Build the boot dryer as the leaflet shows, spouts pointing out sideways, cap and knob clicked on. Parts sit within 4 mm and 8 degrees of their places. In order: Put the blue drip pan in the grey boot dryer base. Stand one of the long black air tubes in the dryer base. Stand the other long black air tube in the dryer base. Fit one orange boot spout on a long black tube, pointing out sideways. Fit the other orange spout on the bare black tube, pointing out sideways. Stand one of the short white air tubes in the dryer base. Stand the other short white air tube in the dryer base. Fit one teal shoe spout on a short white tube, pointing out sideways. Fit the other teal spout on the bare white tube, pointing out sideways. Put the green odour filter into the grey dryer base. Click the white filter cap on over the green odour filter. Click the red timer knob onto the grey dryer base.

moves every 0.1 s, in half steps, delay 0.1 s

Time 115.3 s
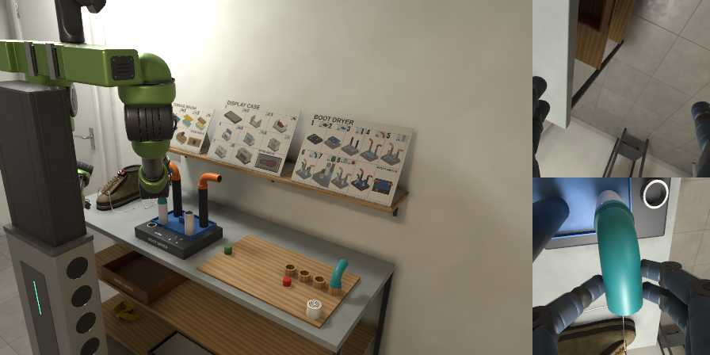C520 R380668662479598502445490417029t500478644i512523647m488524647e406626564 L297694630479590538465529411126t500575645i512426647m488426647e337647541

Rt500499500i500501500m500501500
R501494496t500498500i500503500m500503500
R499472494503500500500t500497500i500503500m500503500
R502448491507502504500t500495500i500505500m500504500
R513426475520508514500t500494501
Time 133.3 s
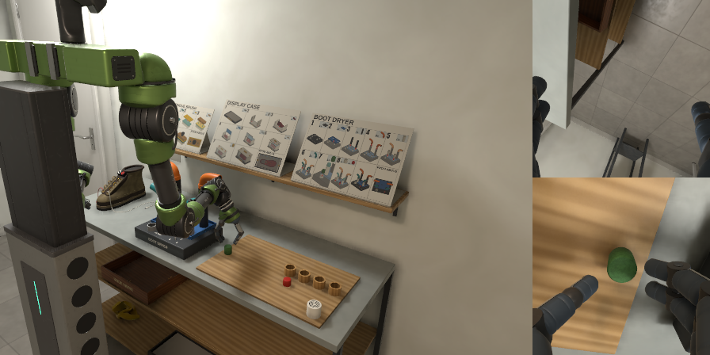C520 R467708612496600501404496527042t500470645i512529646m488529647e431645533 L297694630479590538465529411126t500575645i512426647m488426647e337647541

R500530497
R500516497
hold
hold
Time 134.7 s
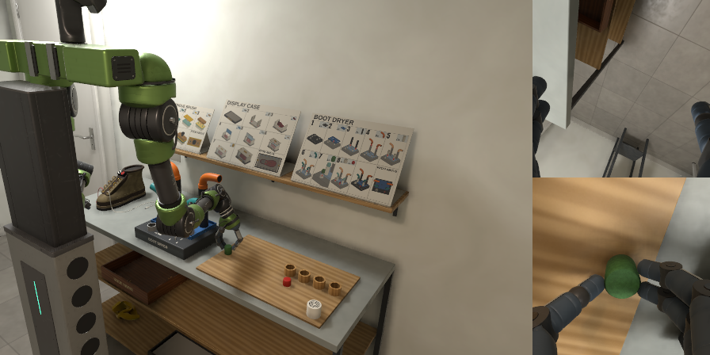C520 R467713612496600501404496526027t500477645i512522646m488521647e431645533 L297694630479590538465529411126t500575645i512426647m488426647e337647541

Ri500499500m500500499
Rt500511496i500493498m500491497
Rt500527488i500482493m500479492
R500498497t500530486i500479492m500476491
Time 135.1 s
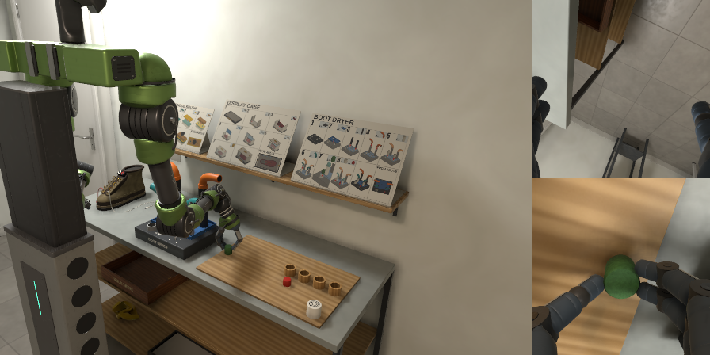C520 R467713612496600501404496526024t500479644i512520646m488520646e431645533 L297694630479590538465529411126t500575645i512426647m488426647e337647541

R494484492504500498500t500527487i500479491
R486464483510500498500t500525488
R468442466517496496500i500478491
R447426451525490495500t500525489
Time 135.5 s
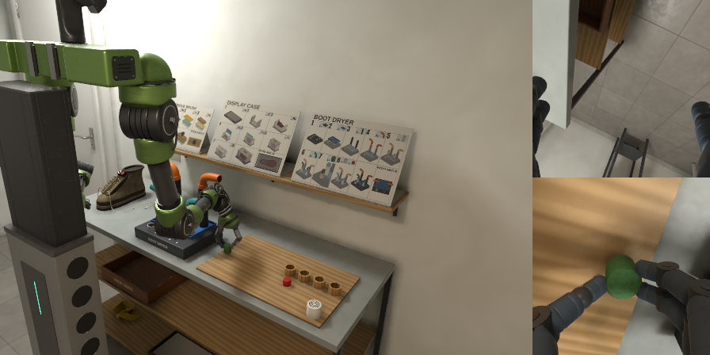C520 R465709610497600505403496526023t500480644i512520646m488520646e430647527 L297694630479590538465529411126t500575645i512426647m488426647e337647541

R423418446528482495500t500528486i500476490m500475489
R405416452529476496500t500532483i500473488m500472487
R392422467525470498500t500535480i500470486m500469485
R382430485520466498500m500468485
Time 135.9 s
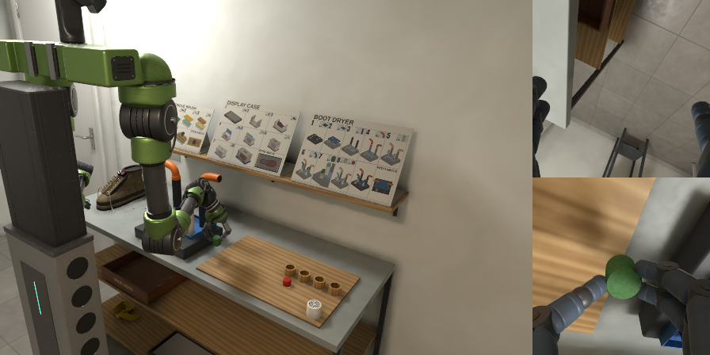C520 R451696603498598521401496513022t500480643i512520646m488520646e425650508 L297693630479590538465530411126t500575645i512426647m488426647e337647541

R377440504514464502500
R374448520512462502500
R374460533507462504500
R375468544506462502500
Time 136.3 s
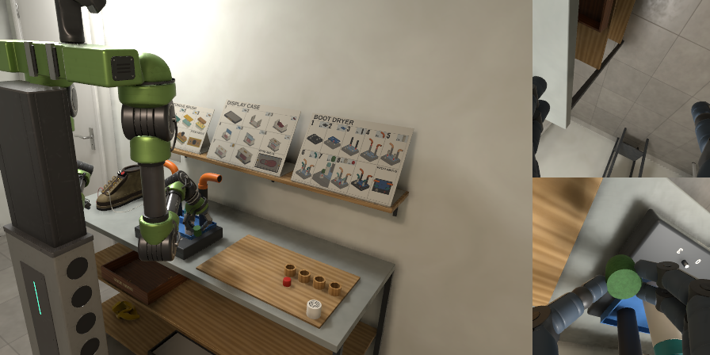C520 R431687605493596527400495492022t500481643i512520646m488519646e424650504 L297694630479590538465529411126t500575645i512426647m488426647e337647541

R374476554502466501500
R376482561499468502500
R378488568496472502500
R383492572493474502500
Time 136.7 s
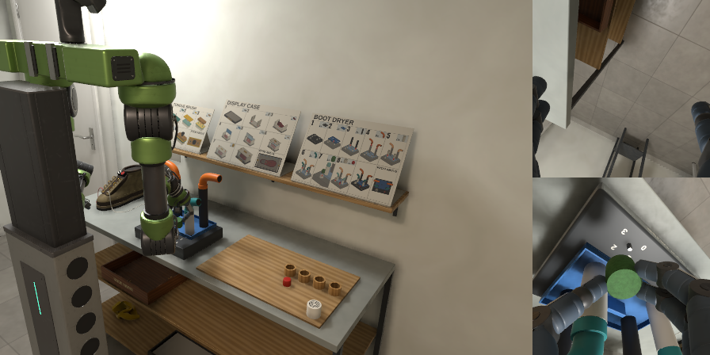C520 R408683616488596525404495472022t500481643i512520646m488519646e421649515 L297694630479590538465529411126t500575645i512426647m488426647e337647541

R385498576490476499500
R388502581487478497500
R390508585480480493500
R396514588474482491500
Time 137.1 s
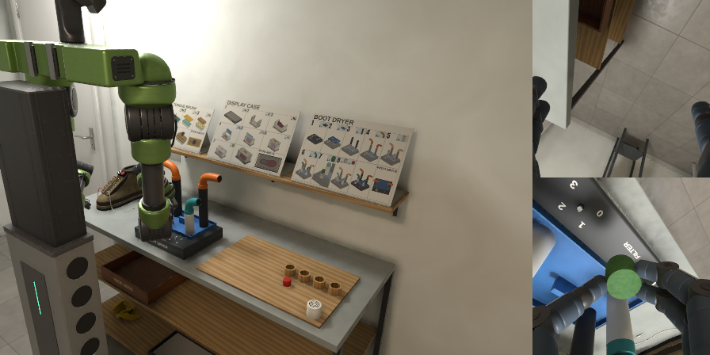C520 R389685630488598514408494461022t500481643i512520646m488519646e413645533 L297694630479590538465529411126t500575645i512426647m488426647e337647541

R413520576469486490500
R440522559471492488500
R466518534478496492500t500534481i500469485m500468484
R486508514488498495500
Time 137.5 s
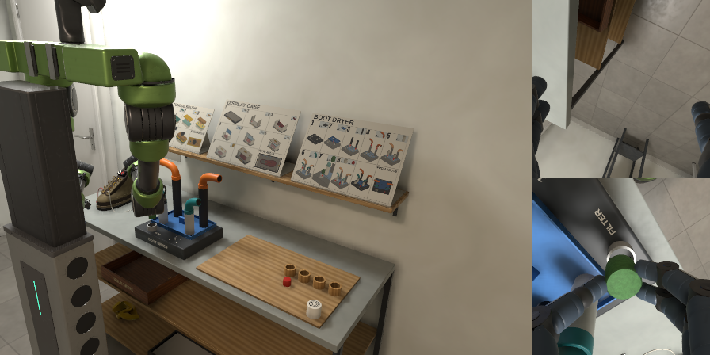C520 R379688639493600498410493457022t500480643i512520646m488519646e403633553 L297694630479590538465529411126t500575645i512426647m488426647e337647541

hold
hold
hold
hold
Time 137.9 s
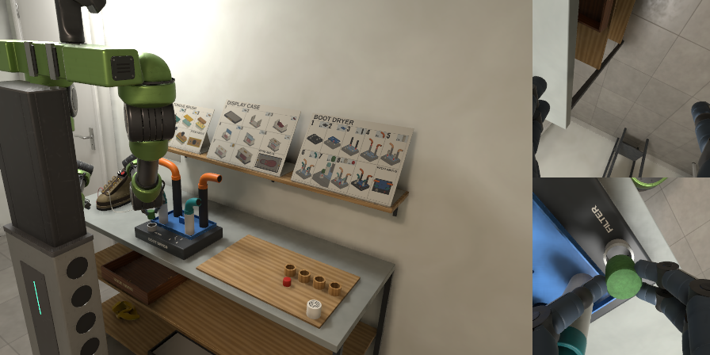C520 R379688639493600497410493457022t500480643i512520646m488519646e402632554 L297694630479590538465529411126t500575645i512426647m488426647e337647541

R501518498
R503532500497500500500
R501540498
R501534498
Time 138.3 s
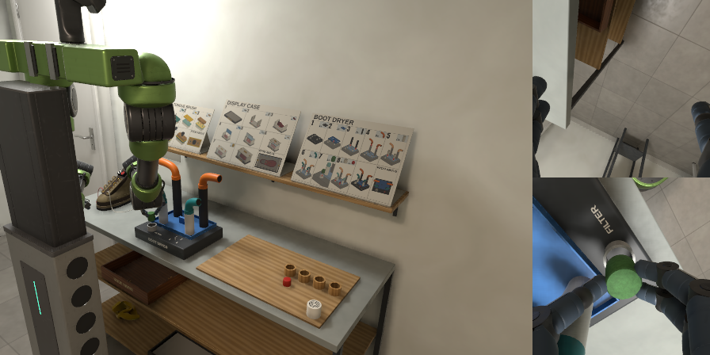C520 R379693639493600495410492457022t500480643i512520646m488519646e402631555 L297694630479590538465529411126t500575645i512426647m488426647e337647541

R500528497
R501524498
R501522498
R503522497
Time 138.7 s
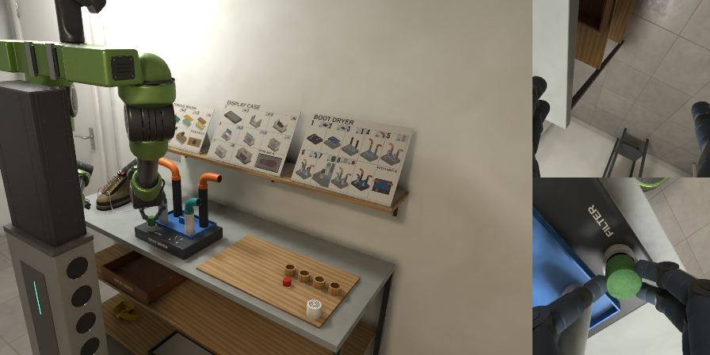C520 R379697640493600495410492457022t500480643i512520646m488519646e401631556 L297694630479590538465529411126t500575645i512426647m488426647e337647541

R500524497
R501524496t500533482
R500518497
hold
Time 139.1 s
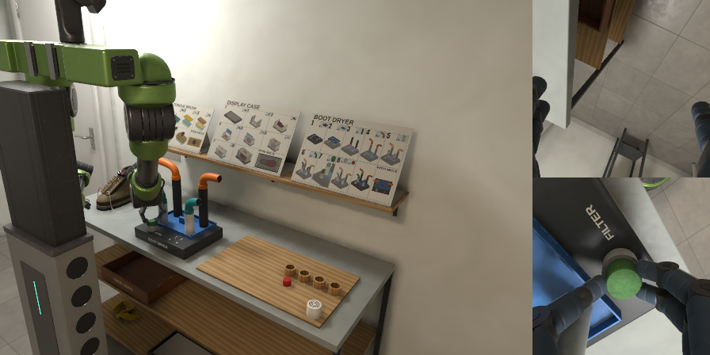C520 R379701639493600495410492457022t500480643i512520646m488519646e401631556 L297694630479590538465529411126t500575645i512426647m488426647e337647541

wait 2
Rt500526488i500476490m500475489
R501498498t500509497i500491497m500491497
Rt500499500i500501500m500501500
R503496497502500501500t500498500i500502500m500502500
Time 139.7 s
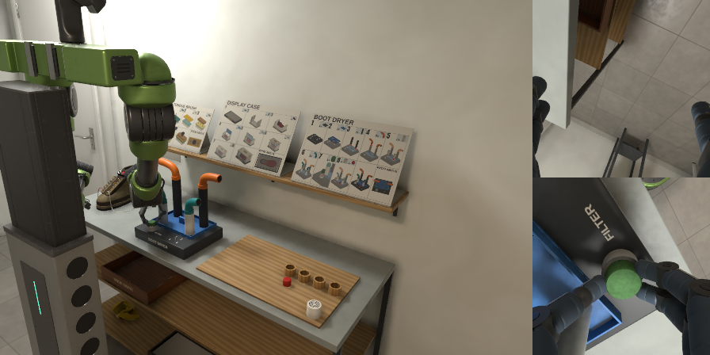C520 R379702640493600496410492457025t500479644i512521646m488520646e401631556 L297694630479590538465529411126t500575645i512426647m488426647e337647541

R510474488513502506500t500497500i500503500m500503500
R523452472527504512500t500497500i500504500m500504500
R556438440537508515500t500494501i500506500m500506500
R587438411540512515500i500505500m500506500
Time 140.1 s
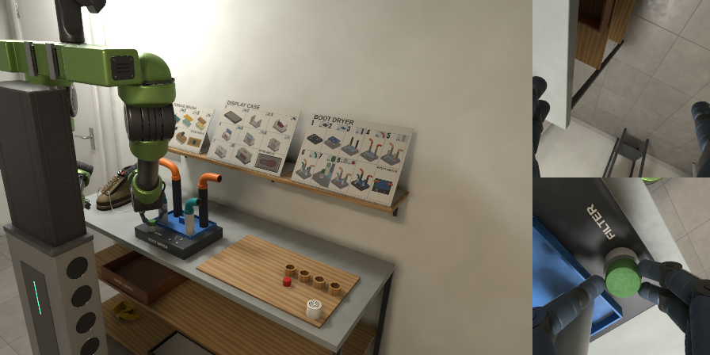C520 R382696637488599507410492458033t500475644i512525646m488525646e406638546 L297694630479590538465529411126t500575645i512426647m488426647e337647541

R614450392532518511500t500497501i500503500m500504500
R626464386522522508500t500499501m500501500
R632476386513526503500
R633484387507528501500t500499500
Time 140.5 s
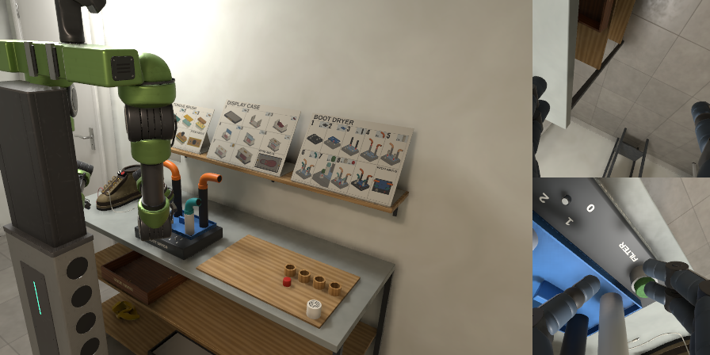C520 R401689620485596524406493467039t500472645i512528646m488528646e419648520 L297693630479590538465530411126t500575645i512426647m488426647e337647541

R633490387503530500500
R635494388500534500500
R635498388498538499500
R635500388497540497500
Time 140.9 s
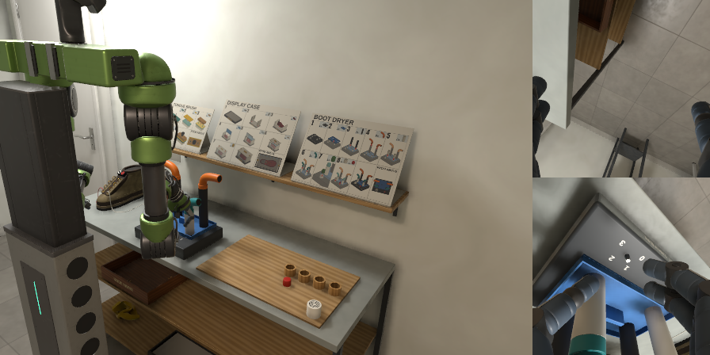C520 R421688604488595527402493482040t500471645i512528646m488528646e425650500 L297694630479590538465529411126t500575645i512426647m488426647e337647541

R636502390494544498500
R635504391493548499500
R636506392493552499500
R636510392493556499500
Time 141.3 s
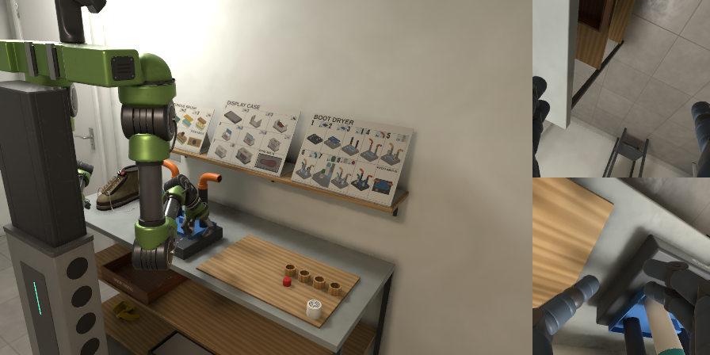C520 R446688584496596527401493511040t500471645i512528646m488528646e422648487 L297693630479590538465530411126t500575645i512426647m488426647e337647541

R638510394493560499500
R637512395493564499500
R637512395493566499500
R638514397494566501500
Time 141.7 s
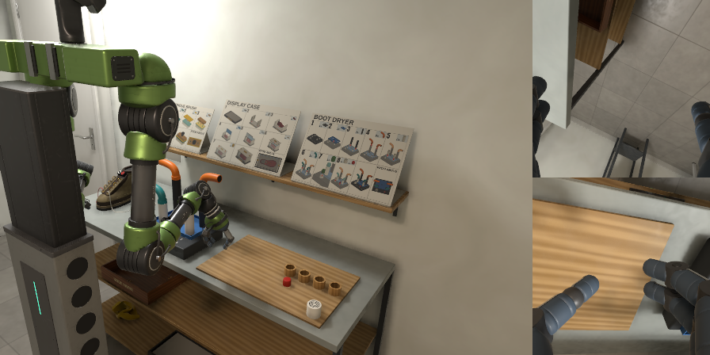C520 R466689569503597524409493540040t500471645i512528646m488528646e415647485 L297693630479590538465530411126t500575645i512426647m488426647e337647541

R640516398494566501500
R641516396496566499500
R641518396496564499500
R643518398494562501500
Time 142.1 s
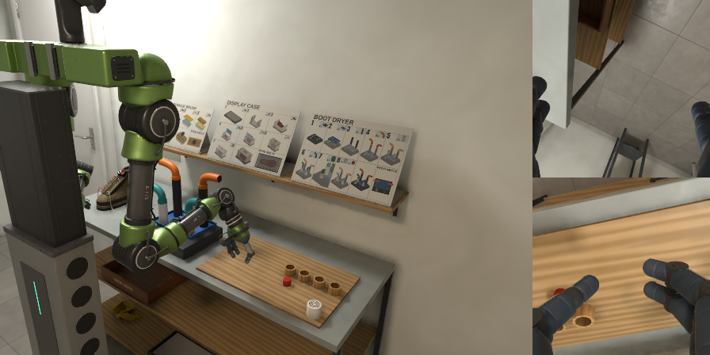C520 R489692553510598519430493571040t500471645i512528646m488528646e413648493 L297694630479590538465530411126t500575645i512426647m488426647e337647541

R644520399496558502500
R646520403495554503500
R647522404495550506500
R649522405494546508500
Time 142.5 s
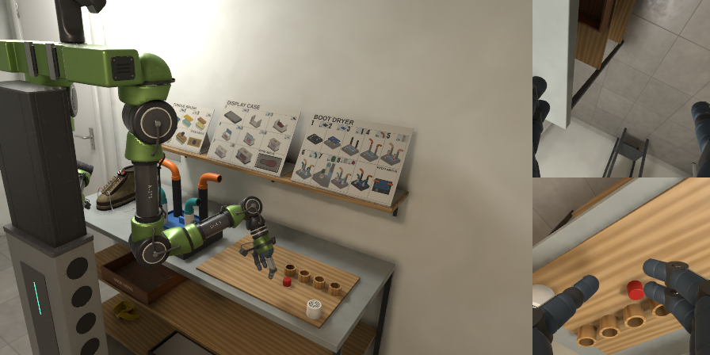C520 R512695536513598514456493589040t500471645i512528646m488528646e425650504 L297694630479590538465530411126t500575645i512426647m488426647e337647541

R651524410493540512500
R647526417492534516500
R632528438491524521500
R610526462491516521500
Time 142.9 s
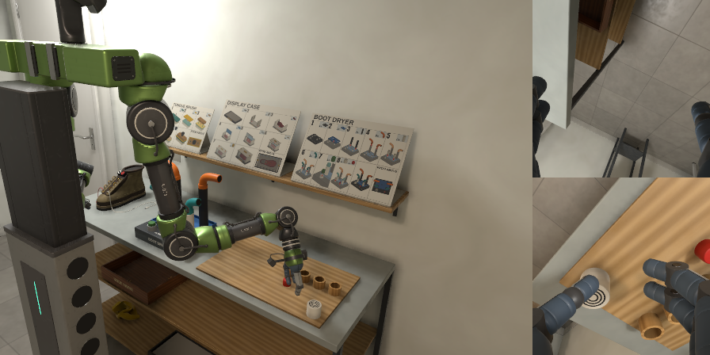C520 R539701521506600507479494598040t500471645i512528646m488528646e449646511 L297693630479590538465529411126t500575645i512426647m488426647e337647541

R569516482493508515500
R534506494
hold
hold
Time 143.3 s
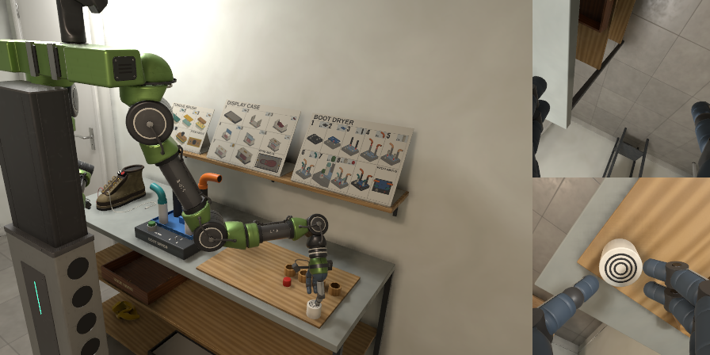C520 R548703519499600504483496598040t500471645i512528646m488528646e461642513 L298693630479590538465529411126t500575645i512426647m488426647e337647541

hold
R498498499500500500500
R498504499t500491500i500509500m500509500
R497512500500502500500
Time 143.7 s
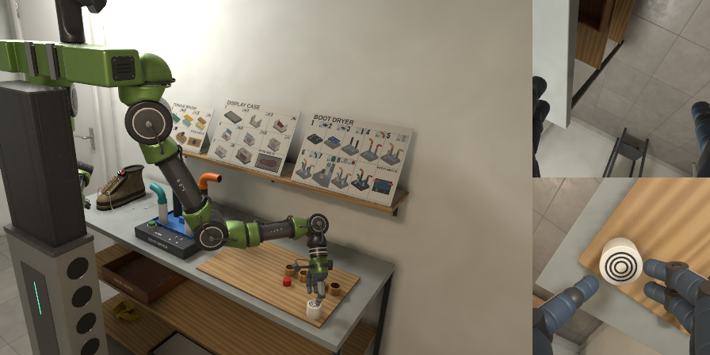C520 R548703519500600504483496598042t500470645i512529646m488529646e461642513 L297693630479590538465529411126t500575645i512426647m488426647e337647541

R496522499
R496526499500502500500
R497532500
R497542500
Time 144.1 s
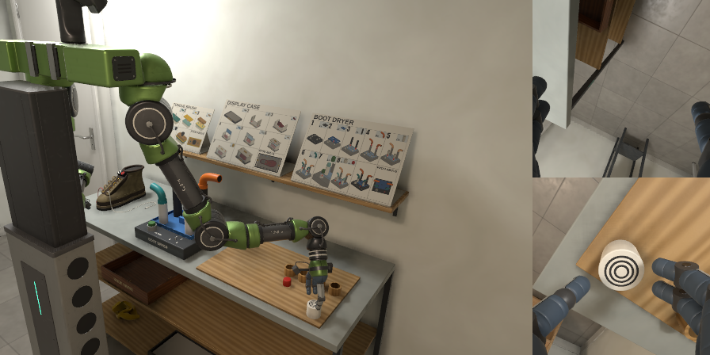C520 R548707519499600504484496599057t500462645i512536646m488536646e462641513 L297693630479590538465529411126t500575645i512426647m488426647e337647541

R497540500
R498528499
hold
hold
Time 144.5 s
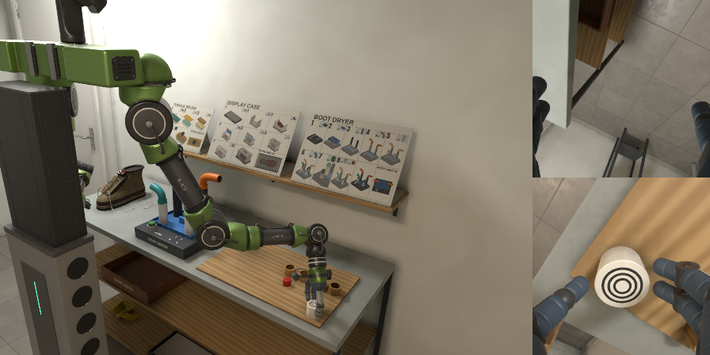C520 R548713519499600504484496599058t500462645i512536646m488536646e463641514 L298693630479590538465529411126t500575645i512426647m488426647e337647541

hold
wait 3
R496496502
hold
hold
